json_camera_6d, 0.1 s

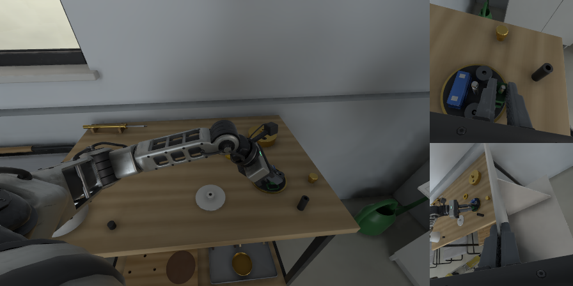R 616 34 102, -41 10 91, 87 35 35, 3. L 168 93 502, 71 51 49, 9 62 -78, 15. Base. Head 31 39. Camera 1242, 0 -78 -63
{"right": {"position": [0.616, 0.034, 0.102], "rotation": [0.280, -0.933, 0.226, 0.870, 0.346, 0.350], "gripper": 0.003}, "left": {"position": [0.168, 0.093, 0.502], "rotation": [0.701, -0.595, -0.393, 0.094, 0.623, -0.776], "gripper": 0.015}, "base": [0.000, 0.000, 0.000], "head": [0.542, 0.680]}

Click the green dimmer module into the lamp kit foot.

{"right": {"position": [0.616, 0.034, 0.101], "rotation": [0.282, -0.932, 0.226, 0.868, 0.348, 0.353], "gripper": 0.000}, "left": {"position": [0.168, 0.101, 0.509], "rotation": [0.701, -0.596, -0.393, 0.097, 0.625, -0.775], "gripper": 0.007}, "base": [0.000, 0.000, 0.000], "head": [0.541, 0.680]}
